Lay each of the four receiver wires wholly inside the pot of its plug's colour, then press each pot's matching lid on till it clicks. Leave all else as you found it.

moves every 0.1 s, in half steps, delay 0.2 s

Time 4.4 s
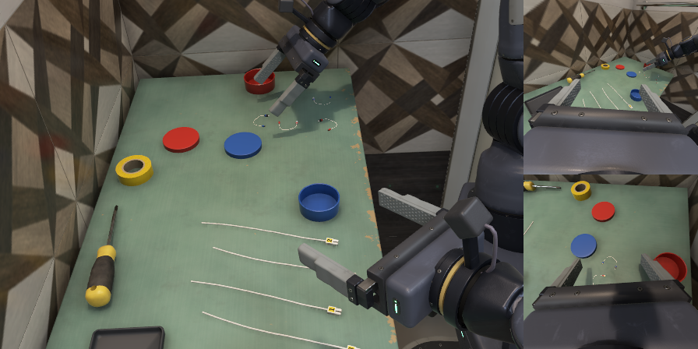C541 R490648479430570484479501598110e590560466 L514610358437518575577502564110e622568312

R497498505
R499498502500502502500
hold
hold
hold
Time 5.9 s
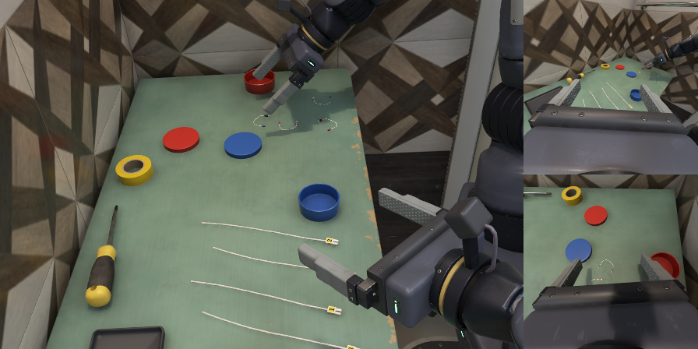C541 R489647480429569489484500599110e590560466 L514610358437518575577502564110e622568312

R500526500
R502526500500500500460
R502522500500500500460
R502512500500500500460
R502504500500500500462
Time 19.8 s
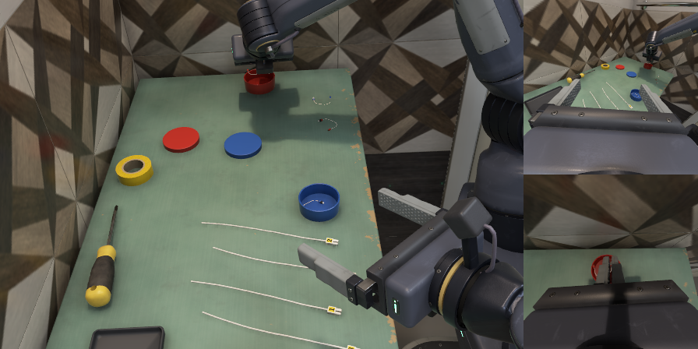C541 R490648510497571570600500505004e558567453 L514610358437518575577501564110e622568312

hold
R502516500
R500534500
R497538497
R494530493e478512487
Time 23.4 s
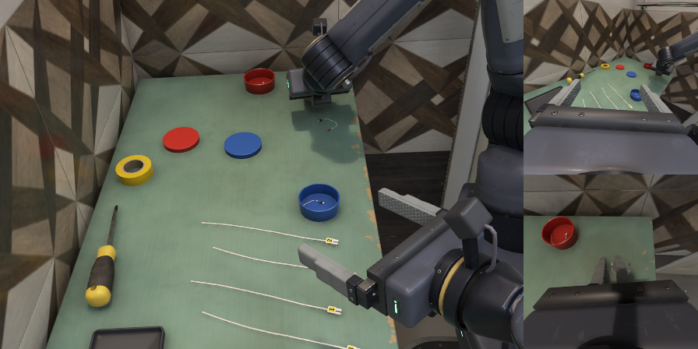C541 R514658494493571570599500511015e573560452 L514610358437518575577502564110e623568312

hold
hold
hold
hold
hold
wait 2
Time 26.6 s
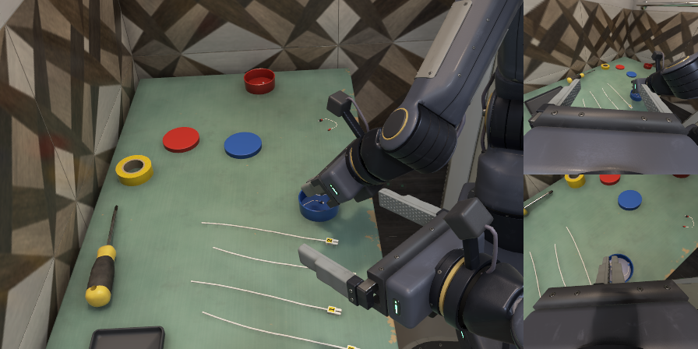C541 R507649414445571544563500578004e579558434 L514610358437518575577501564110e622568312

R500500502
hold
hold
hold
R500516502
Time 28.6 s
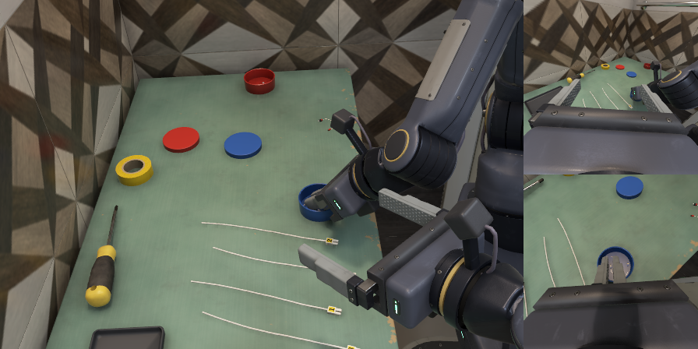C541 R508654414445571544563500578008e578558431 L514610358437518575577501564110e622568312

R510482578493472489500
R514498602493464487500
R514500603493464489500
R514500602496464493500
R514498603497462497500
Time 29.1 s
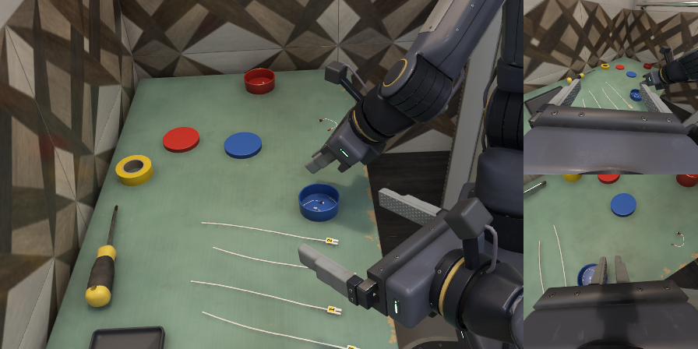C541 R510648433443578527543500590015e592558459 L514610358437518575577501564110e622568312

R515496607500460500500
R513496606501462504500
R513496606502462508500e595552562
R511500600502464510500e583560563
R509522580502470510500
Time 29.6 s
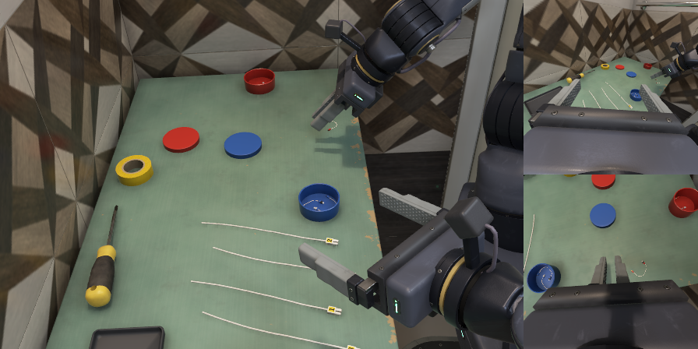C541 R513648461437577506510501599015e617569480 L514610358437518575577502564110e622568312

R507542562502476510500
R504540534
R503522512
R500506500502500500500
R500502500
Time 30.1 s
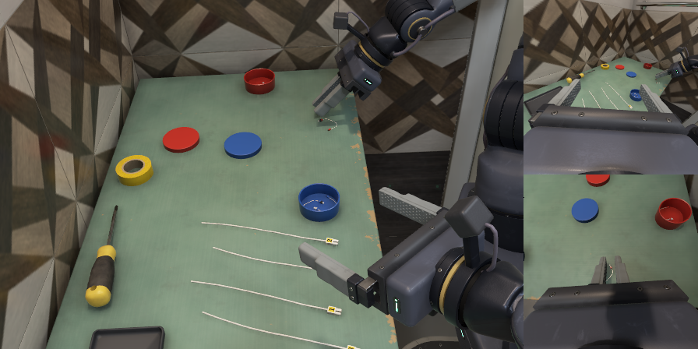C541 R515655474432573495493500600015e623576489 L514610358437518575577502564110e622568312

hold
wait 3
R501500498
hold
hold
R500498498
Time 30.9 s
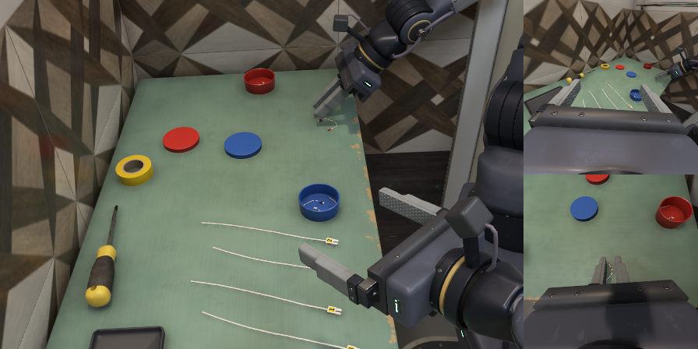C541 R515655473432573495493500600015e623576488 L514610358437518575577502564110e622568312

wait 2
R500510498
R499520496
R501518496
R501510498
hold
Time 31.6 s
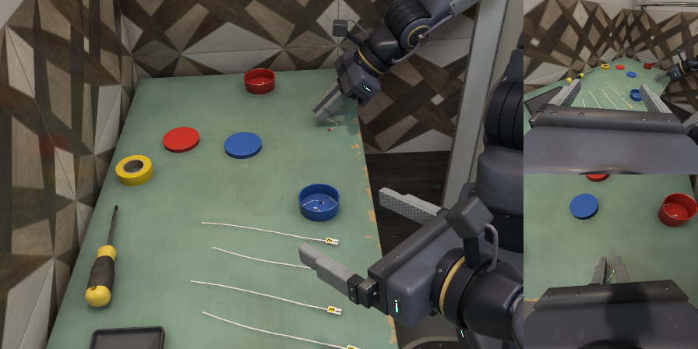C541 R514658473432573495493500600015e619573486 L514610358437518575577502564110e622568312

R500502500
R500500500
R500500500500500500491
hold
hold
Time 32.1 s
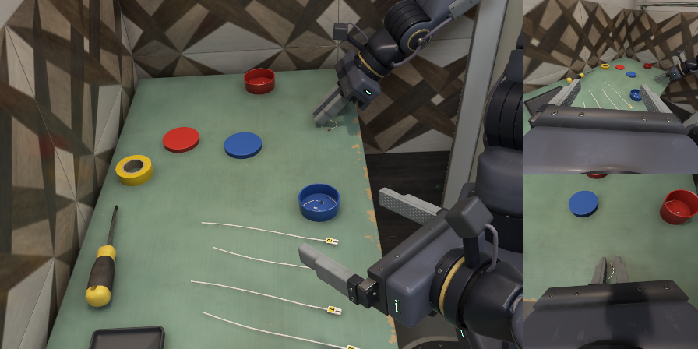C541 R515659473432573495493500600015e619573486 L514610358437518575577502564110e622568312

hold
hold
hold
hold
hold
R500498500500500500496
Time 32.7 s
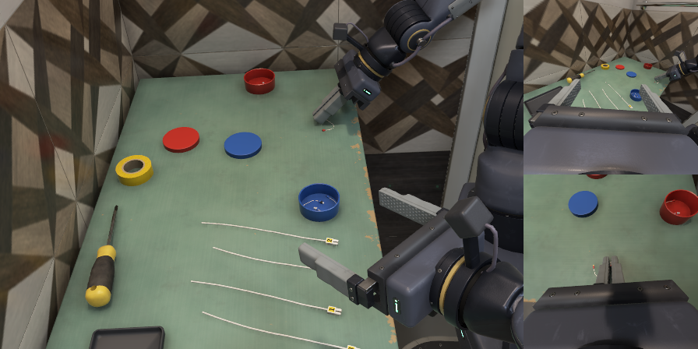C541 R514659473432573495493500600003e619573486 L514610358437518575577502564110e622568312

hold
R500480502500508500500
R497448507500522500509e525498486
R489434521500532500500e517492477
R476446537500536500500e489478470
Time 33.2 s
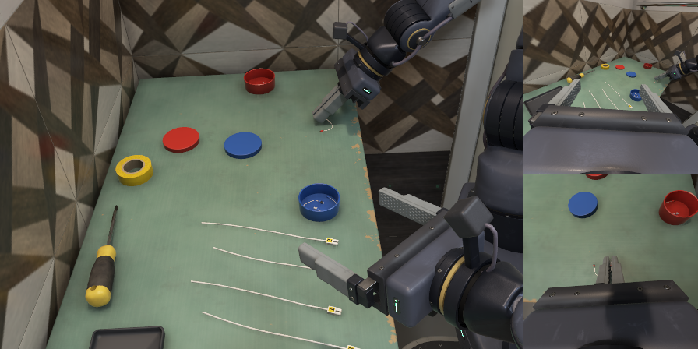C541 R514657473432573497495500600003e620572485 L514610358437518575577502564110e622568312

R462470554500538500500
R449488570500538500500
R444498577500536500500
R443500581502538501500
R443500581502538501500
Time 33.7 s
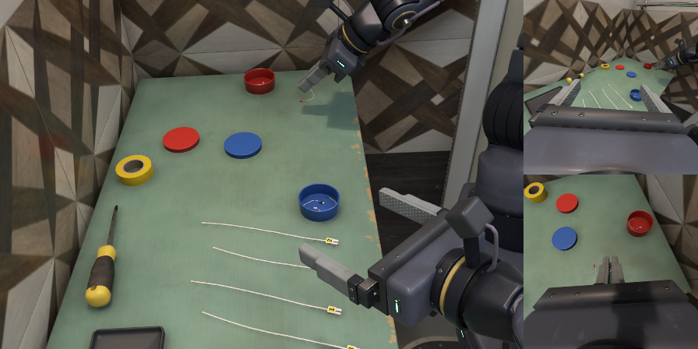C541 R505646486435574520529500596003e609564473 L514610358437518575577502564110e623568312

R445500581500538500500
R447504578500536500500
R451510571500534502500
R463512552502524501500
R483506525
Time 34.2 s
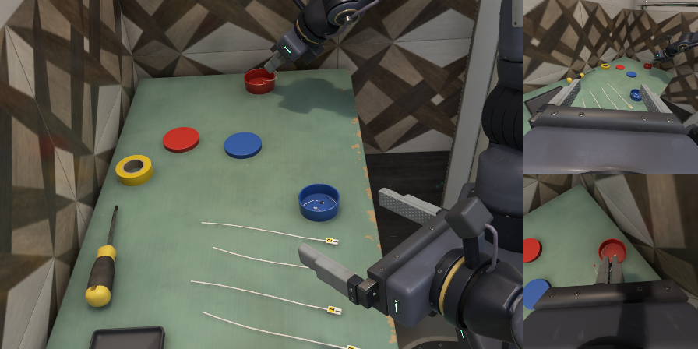C541 R491647506445574540559500581004e581560460 L514610358437518575577502564110e623568312

R499500506500502500500
hold
hold
hold
hold
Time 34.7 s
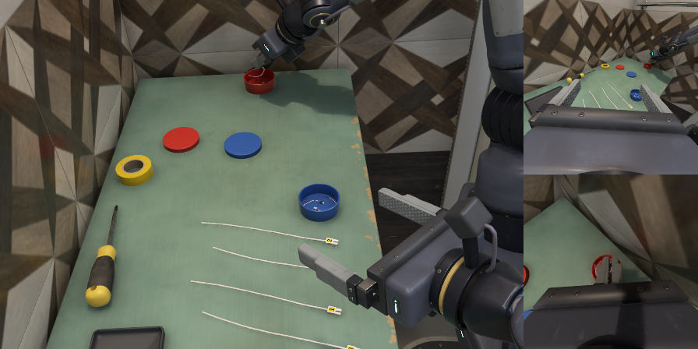C541 R487649511449573544565500576004e576561459 L514610358437518575577502564110e622568312

hold
R502496500
hold
hold
hold
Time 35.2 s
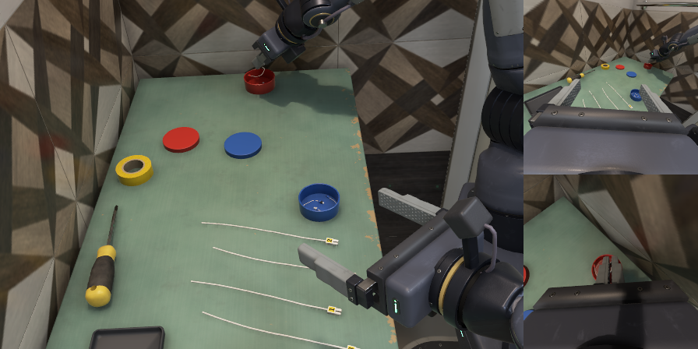C541 R487649511449573544565500576004e576561459 L514610358437518575577502564110e622568312

hold
hold
R502516501
R502532500
R503536493
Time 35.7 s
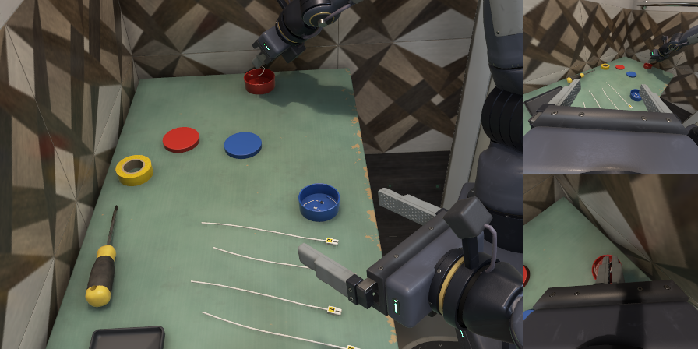C541 R487649511448573544565500576004e575561459 L514610358437518575577502564110e622568312

R501528487
R502516491
R503508497500502500510
R502504500500500500505
hold
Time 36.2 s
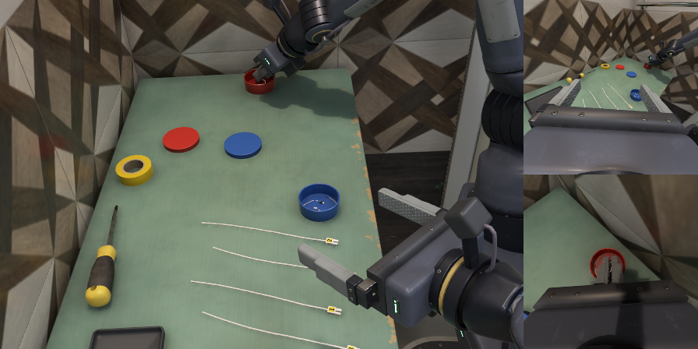C541 R487656510449573544565500576004e570562455 L514610358437518575577501564110e622568312

R502498500
hold
hold
hold
hold
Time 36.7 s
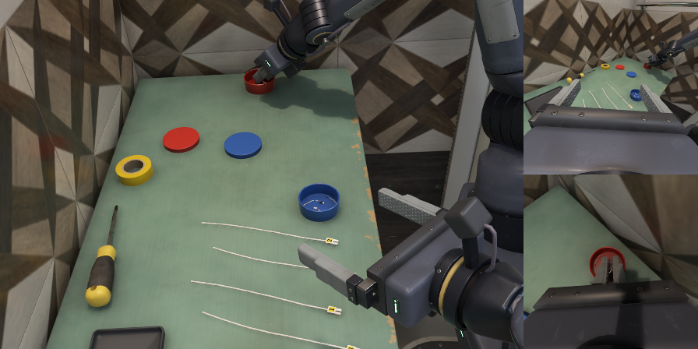C541 R487656510449573544565500576007e570562455 L514610358437518575577502564110e622568312

hold
R502466500
R497440495500502500540
R477448471500504500540e516492490
R451480442500506500540
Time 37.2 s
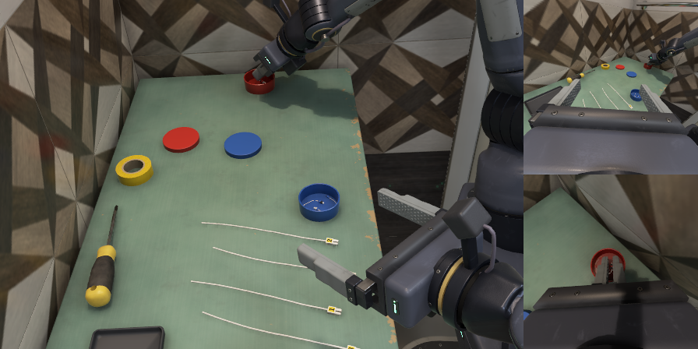C541 R487652510449573544565500576007e571562456 L513610358437518575577501564110e622568312

R435496427500506500540
R435498427500506500540
R437496426500506500540
R437496426500508500540
R435496425500508500540
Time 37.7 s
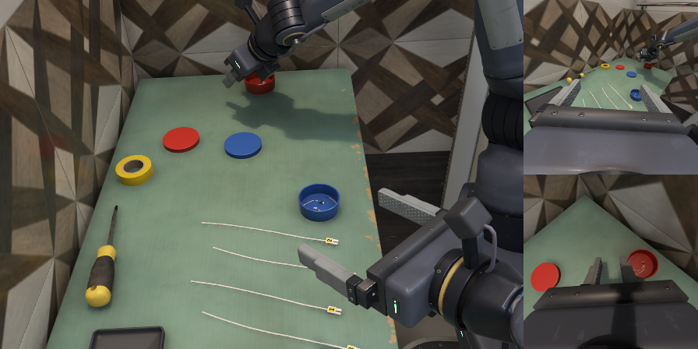C541 R472648492452574547570500572047e564563446 L514610358437518575577501564110e622568312

R435496425500508500527
R437496426498506500500
R439500426498506500500
R446518437500506500500
R455534449500504500500
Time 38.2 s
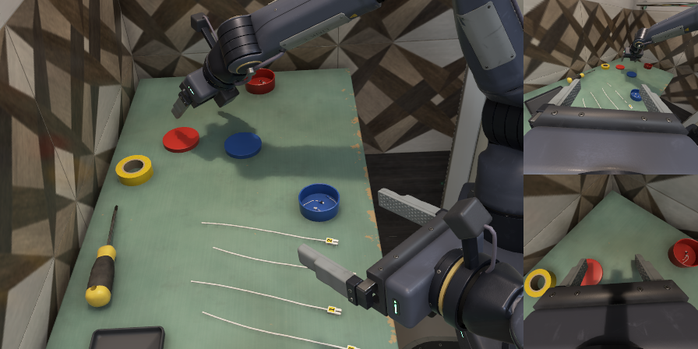C541 R455647472455574550574500567088e552569435 L514610358437518575577501564110e622568312

R475532471
R493518489
R502504500
R502500501500500500500
hold
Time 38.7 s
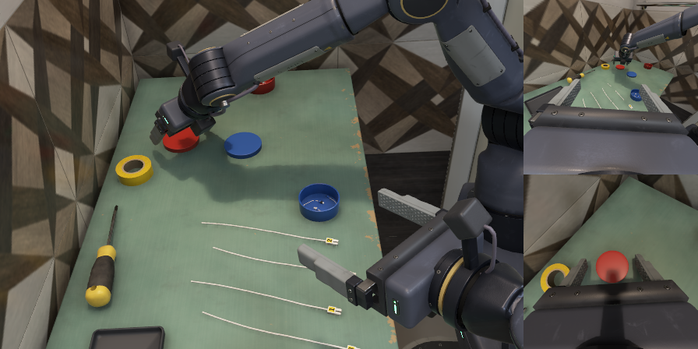C541 R449653465456574551576500565088e545575430 L514610358437518575577501564110e623568312

hold
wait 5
R503514503
R501526504
R500526502
R500516500
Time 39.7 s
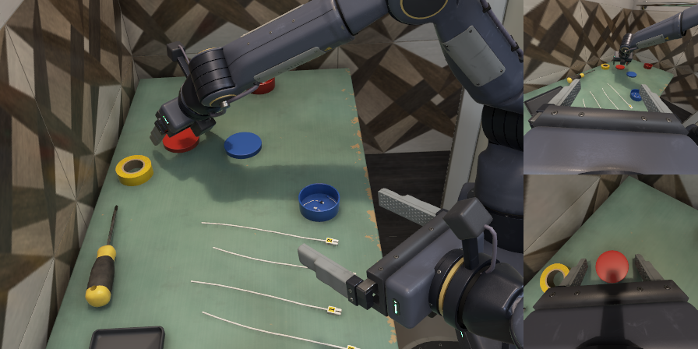C541 R449655465457574551576500565088e544576429 L514610358437518575577501564110e623568312

R502506501
hold
hold
R502498500500500500460
R502498500500500500460
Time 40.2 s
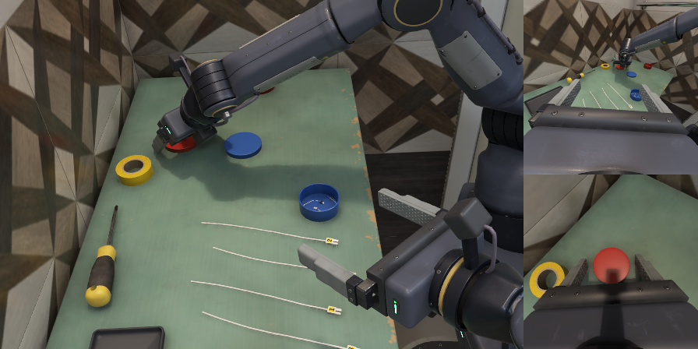C541 R449658465457574551576500565088e543577429 L514610358437518575577501564110e623568312

R502498500500500500460
hold
R502500501500500500460
R502500501500500500460
R502500501500500500490
R502500501500500500490
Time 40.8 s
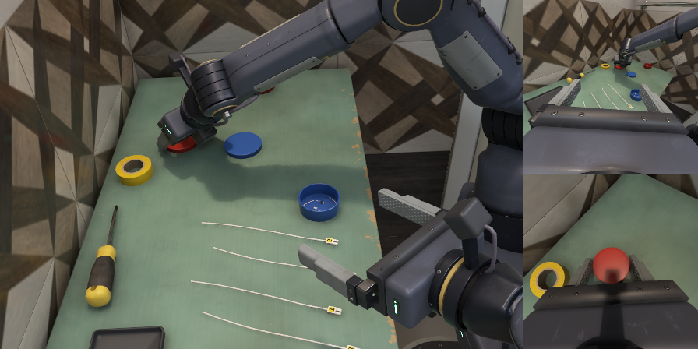C541 R449658465457574551576500565069e543577429 L514610358437518575577501564110e623568312

R502500501500500500490
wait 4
R509458510498502500500
R520424522
R540432548496506499500
R558470572493512496500
R568492587492516494500
R570496586492516494500
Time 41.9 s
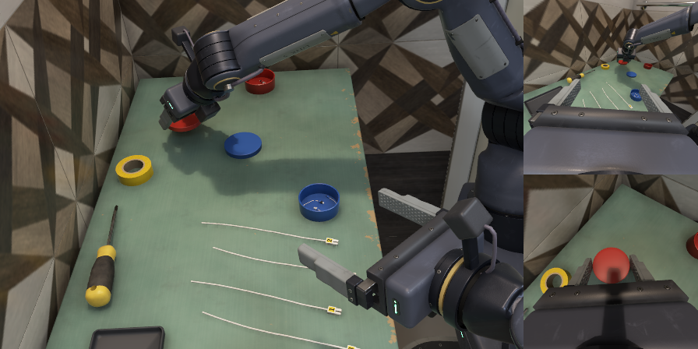C541 R455647472459576551578501563069e551570437 L514610358437518575577501564110e623568312

R572498588492514494500
R572498586493514496500
R572498586493514496500e532488540
R572500586492514494500
R566506577493514496500
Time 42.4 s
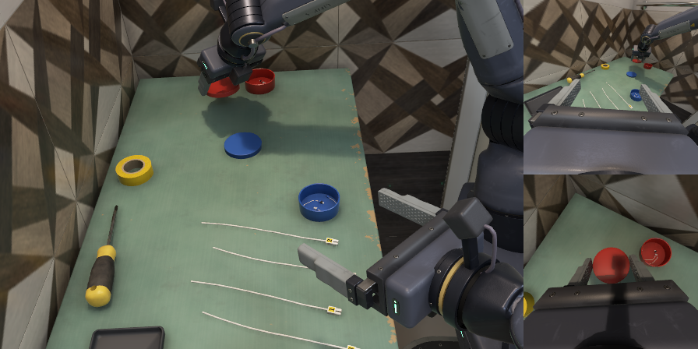C541 R473647495470581550586500552069e560565450 L514610358437518575577501564110e622568312

R557512569493512496500
R536510541495508497500
R514502515
hold
hold
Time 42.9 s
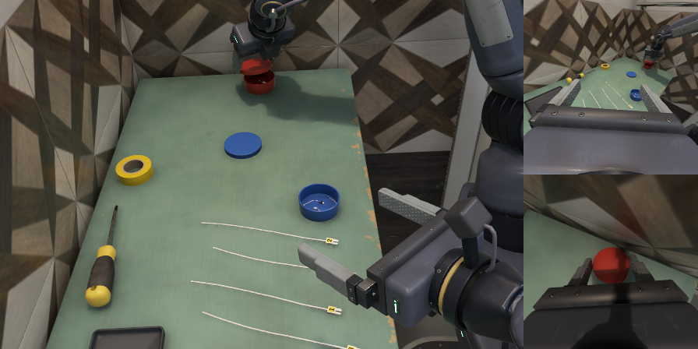C541 R486649511477585547590500543069e564564457 L514610358437518575577502564110e622568312

hold
hold
hold
R501500498
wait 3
R502508500
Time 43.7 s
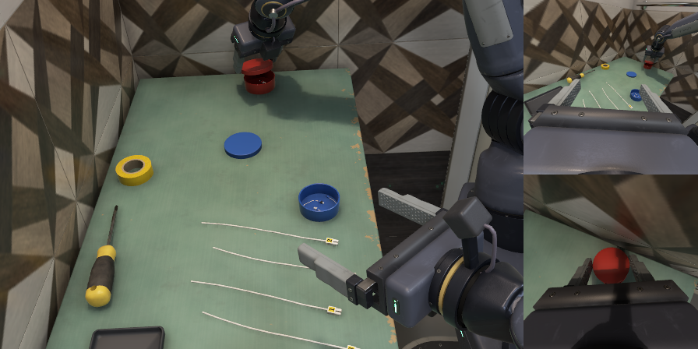C541 R485649511477585548590500543069e564565457 L514610358437518575577501564110e622568312

R503516497
R504514493
R506504490
R505500488502500501500
R505500488505500503500
R505502488507500503500
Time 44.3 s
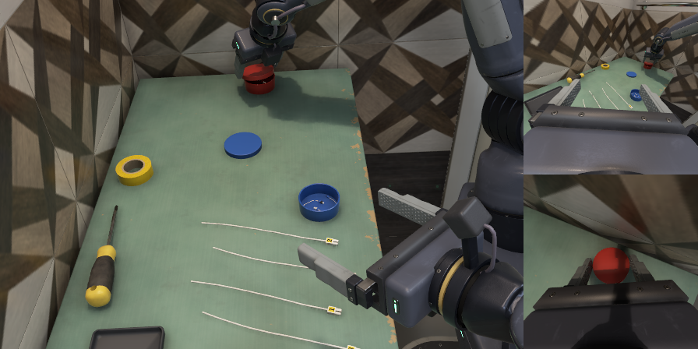C541 R486652510477585548590500543069e563565456 L514610358437518575577501564110e622568312

R506502492507500504500
R506504492510500506500
R505504495514500507500
R503504495516500506500
R503506495514500505500
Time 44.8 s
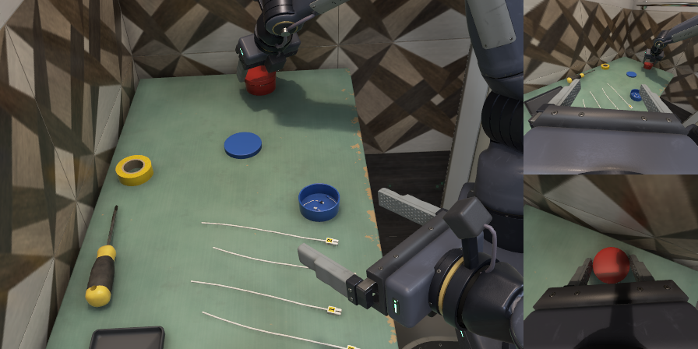C541 R487653508474580554590500543069e564563451 L514610358437518575577502564110e622568312

R503510497507500504500
R503516497
R501522498
R501526498
R502518501
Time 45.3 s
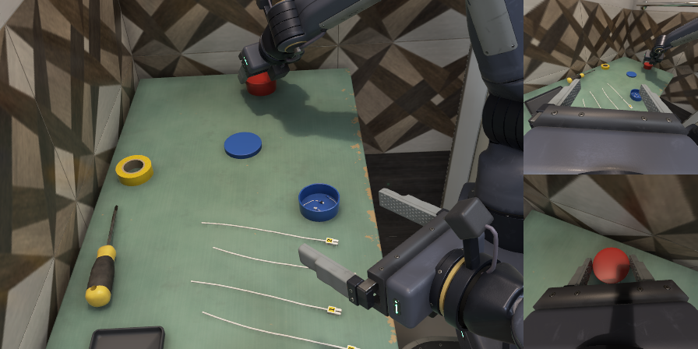C541 R487654507471574561590499544069e561564445 L514610358437518575577502564110e622568312

hold
hold
hold
hold
hold
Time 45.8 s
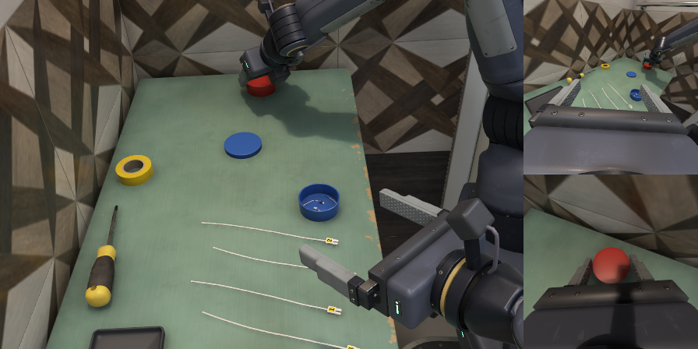C541 R487654507470573561590500544069e561564445 L514610358437518575577501564110e622568312

R502508501
R502502501498502499519
R502500501
hold
hold
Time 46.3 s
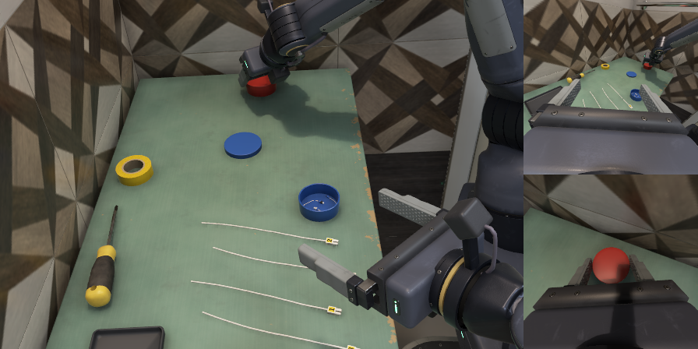C541 R487654507471574561590500543068e561564445 L514610358437518575577501564110e622568312

hold
hold
hold
hold
R500474500
R501454494500498500500
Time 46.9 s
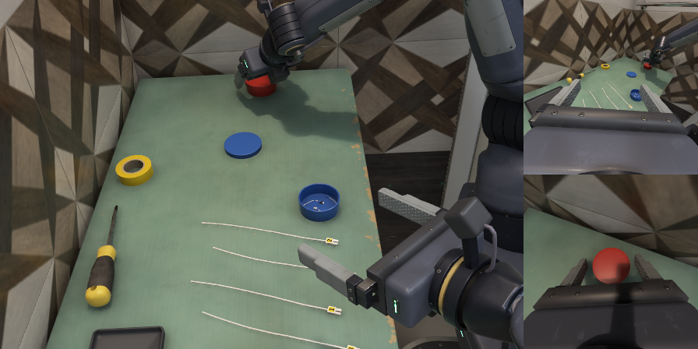C541 R487655507471574561590500543087e561564446 L514610358437518575577502564110e622568312

R494462458495488497500
R485484421492478494500
R481496404490474492500
R480498400490474492500
R481498402490474494500
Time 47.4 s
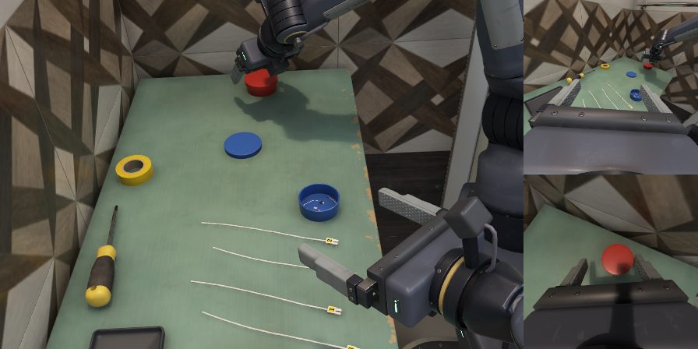C541 R486648499468577556587499550087e568561448 L514610358437518575577502564110e622568312

R482498397490474492500
R482498399490474492500
R480500400490474492500
R486518413490476494500
R487536429493480496500e479506482
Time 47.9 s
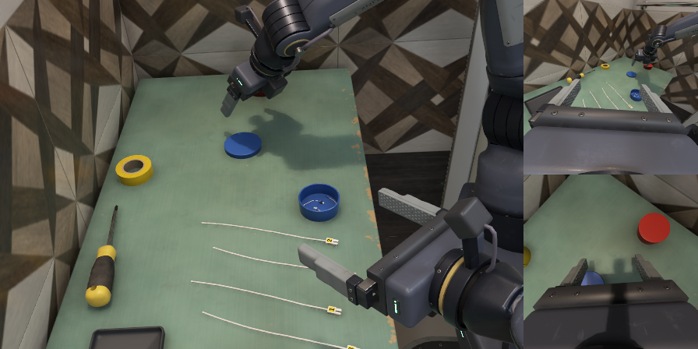C541 R480648470462584539571499571087e571560448 L514610358437518575577501564110e622568312

R495532460495488497500e482506484
R498520484
hold
hold
hold
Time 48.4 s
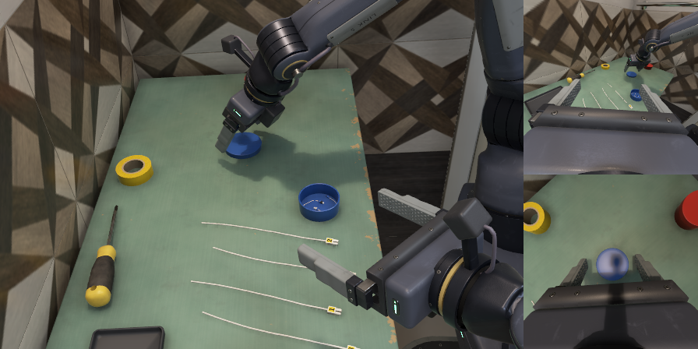C541 R478654458461587531562500579087e567561445 L514610358437518575577501564110e622568312

R502514501
R502528501
R503526503
R500514502
R502506501
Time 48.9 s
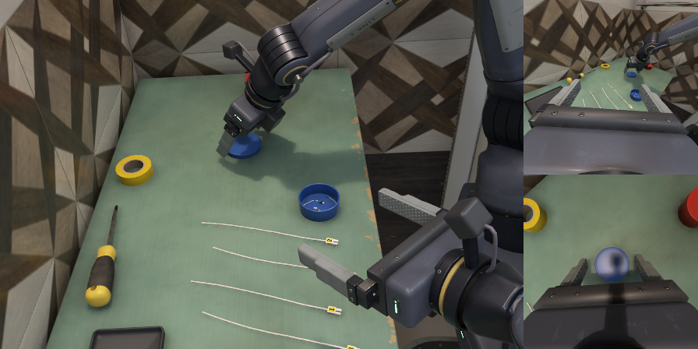C541 R478658458461587531562500579087e565562444 L514610358437518575577501564110e622568312

hold
hold
R500498500500500500460
R500498500500500500460
R502500500500500500460
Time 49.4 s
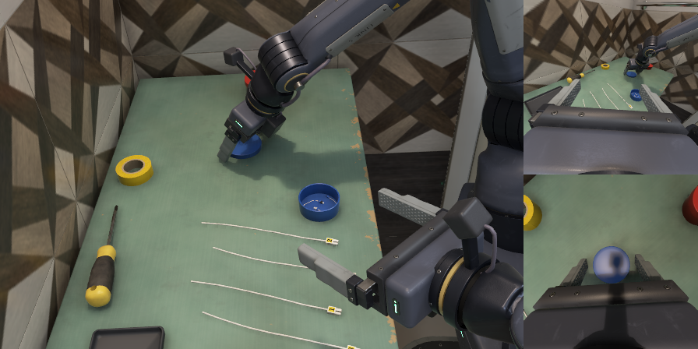C541 R478659458461587531562500579087e565562444 L514610358437518575577501564110e622568312

hold
hold
R502498501500500500460
R502498501500500500490
R500498500500500500490
